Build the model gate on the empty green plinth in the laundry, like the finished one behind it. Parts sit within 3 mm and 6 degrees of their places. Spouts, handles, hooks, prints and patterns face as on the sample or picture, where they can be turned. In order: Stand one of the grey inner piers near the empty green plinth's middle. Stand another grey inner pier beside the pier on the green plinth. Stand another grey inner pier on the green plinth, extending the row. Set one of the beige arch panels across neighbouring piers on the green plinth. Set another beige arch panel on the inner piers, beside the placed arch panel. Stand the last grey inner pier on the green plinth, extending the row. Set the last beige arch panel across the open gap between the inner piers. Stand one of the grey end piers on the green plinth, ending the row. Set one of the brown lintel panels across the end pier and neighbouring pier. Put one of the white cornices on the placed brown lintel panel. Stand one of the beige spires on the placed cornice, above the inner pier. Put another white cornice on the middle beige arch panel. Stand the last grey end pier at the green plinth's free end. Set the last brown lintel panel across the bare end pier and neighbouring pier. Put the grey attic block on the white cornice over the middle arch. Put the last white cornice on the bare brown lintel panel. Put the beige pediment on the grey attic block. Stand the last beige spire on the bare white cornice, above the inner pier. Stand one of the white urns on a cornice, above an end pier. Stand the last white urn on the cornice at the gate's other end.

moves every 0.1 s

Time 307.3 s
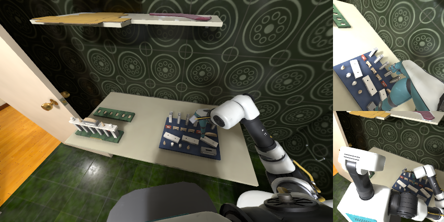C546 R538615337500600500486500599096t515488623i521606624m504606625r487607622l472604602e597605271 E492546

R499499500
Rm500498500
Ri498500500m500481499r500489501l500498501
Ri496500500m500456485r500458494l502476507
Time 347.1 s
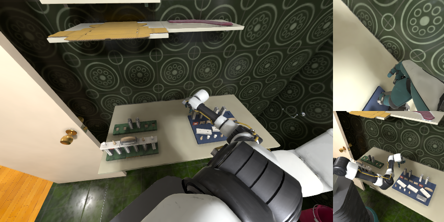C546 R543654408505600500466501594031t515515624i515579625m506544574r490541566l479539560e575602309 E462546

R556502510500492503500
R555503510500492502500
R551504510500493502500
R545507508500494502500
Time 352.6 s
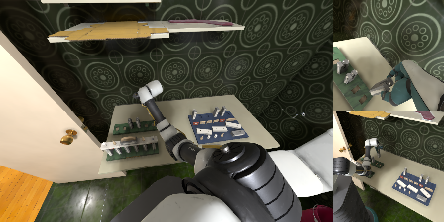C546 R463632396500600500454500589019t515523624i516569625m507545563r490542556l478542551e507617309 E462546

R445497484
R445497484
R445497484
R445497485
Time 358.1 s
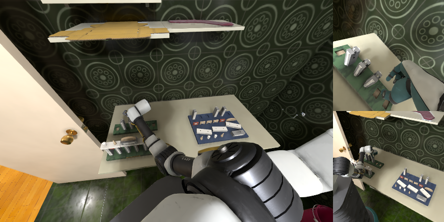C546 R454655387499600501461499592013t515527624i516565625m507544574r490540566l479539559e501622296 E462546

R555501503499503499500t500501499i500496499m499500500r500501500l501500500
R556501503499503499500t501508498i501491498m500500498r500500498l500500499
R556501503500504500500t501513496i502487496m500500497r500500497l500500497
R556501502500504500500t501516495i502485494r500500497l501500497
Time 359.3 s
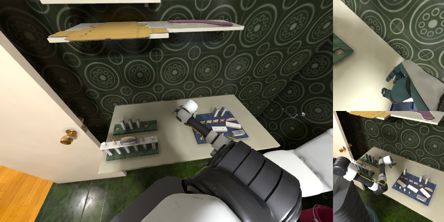C546 R524660392500600500475500597009t515530624i515564625m507544575r490540566l478539559e572613299 E462546

R555505503500504500500
R555506503500504500500
R555508503500504500500
R554510503500504500500
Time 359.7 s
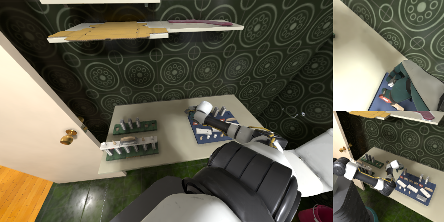C546 R547663393500600500481500598009t515530624i515564625m507544575r490540566l478539559e590593301 E462546

R553513503500503500500
R550516503501503499500
R540520502501503499500
R527524501
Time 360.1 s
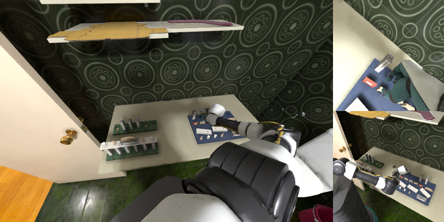C546 R568671395500600500485500599009t515530624i515564625m507544575r490540566l478539560e593587300 E462546

R513523500500501500500
R503517499
R499508499
R498501499
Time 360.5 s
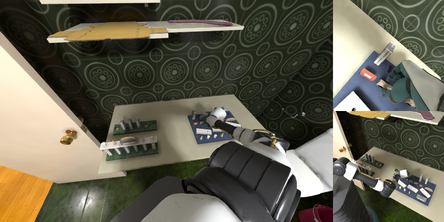C546 R571679395499600500486500599009t515530624i515564625m507544575r490540566l478539560e589596298 E462546

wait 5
R498498499
hold
hold
hold
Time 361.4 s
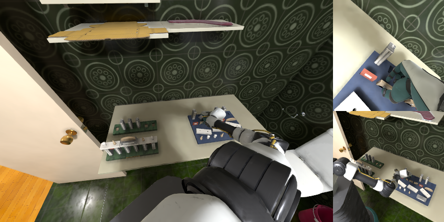C546 R571679395500600500486500599009t515530624i515564625m507544575r490540566l478539560e589596298 E462546

R499499500t500506500i500497501
R499500500
R499500499500501500500t500505500i501495500
Rt500505500i501493500
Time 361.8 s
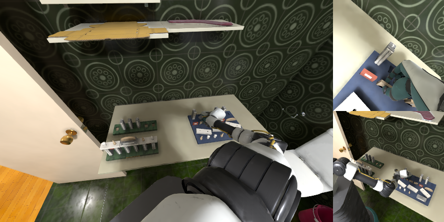C546 R571679395500600500487500599001t515535625i516559626m507544575r490540566l478539560e588597298 E462546

Rt500505500i501493500
Rt500505500i501493500
Rt500503499i500495498m500500499
R499498499t501507497i501491496m500500498r500500499l501500499
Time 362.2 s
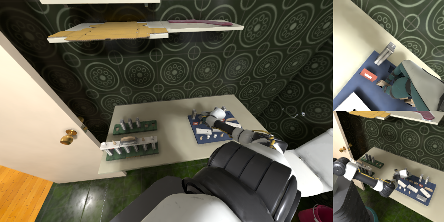C546 R571679395500600500487500599000t515537625i516556626m507544574r490540566l478539559e588597298 E462546

R499494499t501512495i502488495m500500497r500500497l501500497
R498488499t501513495m500500497
R497481499t501512496m500500497r500500497l501500497
R493476498m500500497r500500497
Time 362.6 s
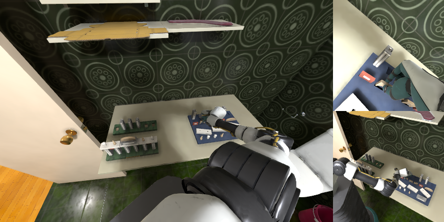C546 R571674395500600500487500599000t515538624i516555626m507544570r490540562l479539556e591593299 E462546

R479470498m500500497l501501498
R465466497m500500497r500500497l500500498
R454468496
R448474495m500500497r500501497l500500498
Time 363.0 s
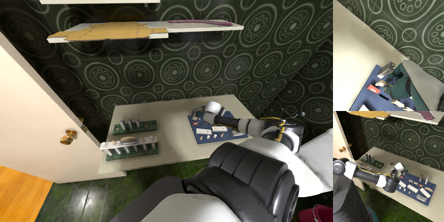C546 R558663394500600501487499599000t515538624i516555626m507544567r491540559l479539554e594582303 E462546

R445479495500501500500
R444482495m500500497l500501498
R443485495
R443486496501500500500t502511496m500501498r499501499l500501499
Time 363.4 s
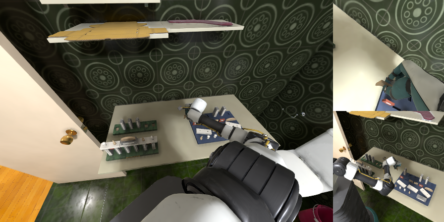C546 R533655392500600501488499599000t515538624i516555626m507544564r491541557l479540552e584600301 E462546

R442488496
R442489495
R442490495r500502499l500501500
R443491496500501500500
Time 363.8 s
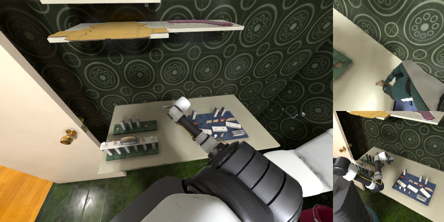C546 R509651391500600502488498599000t515538624i516555626m507545563r490543556l478541551e558620299 E462546

R443492496
R442492495
R442492495501500500500
R443492495
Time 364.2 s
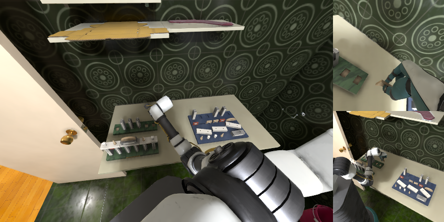C546 R486648390500600502489498599000t515538624i516555626m507545563r490543556l478542551e527627298 E462546

R444493495501501500500
R444493495
R442494495
R443494495
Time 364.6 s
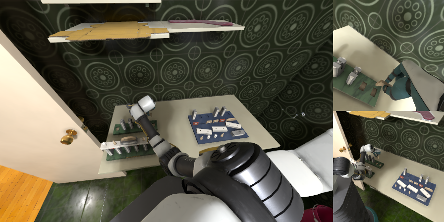C546 R465646388500600502490498599000t515538624i516555626m507545563r490543556l478542551e504623296 E462546

R443495494
R443495494501501501500
R443496495
R444498495
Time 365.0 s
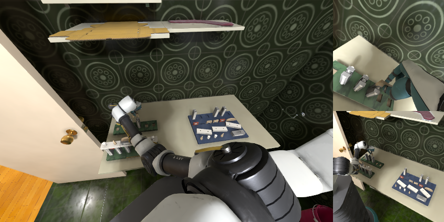C546 R438645387499600503491497600000t515538624i516555626m507545563r490543556l478542551e486615295 E462546

R446502495501500500500
R450506495
R466509496
R483511497
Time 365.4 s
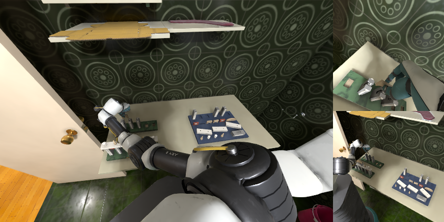C546 R421648386500600503491497599000t515538624i516555626m507545563r490543556l478542551e476604298 E462546

R495508498
hold
hold
hold
R500499498
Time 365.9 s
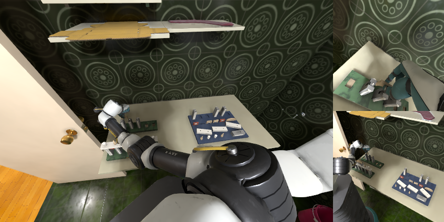C546 R420650385499600504491496599000t515538624i516555626m507545563r490543556l478542551e475603298 E462546

hold
R501499498
hold
hold
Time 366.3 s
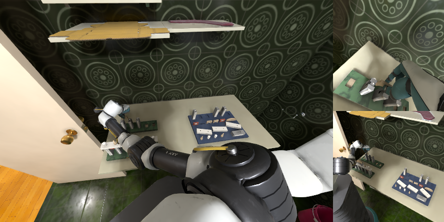C546 R420650385499600504491496599000t515538624i516555626m507545563r490543556l478542551e475604298 E462546

hold
R501503499500501500500
R501508499
R501508499500501500500
R500505498
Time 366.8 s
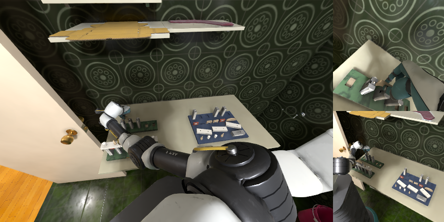C546 R421653385499600503492497600000t515538624i516555626m507545563r490543556l478542551e476604298 E462546

R500504498
R499506498
R500509499
R500511499
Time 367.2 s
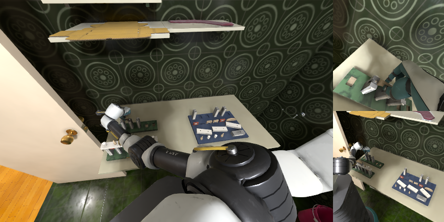C546 R421657385500600503492497600000t515538624i516555626m507545563r490543556l478542551e476604299 E462546

R500510499
R500509498
R500508498
R500507499
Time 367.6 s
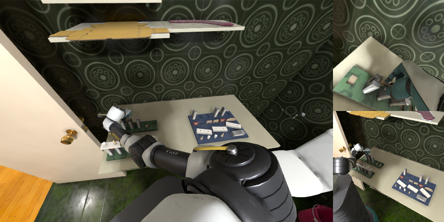C546 R420661385499600503492497600000t515538624i516555626m507545563r490543556l478542551e476603299 E462546

R500503499
hold
hold
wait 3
R500497499
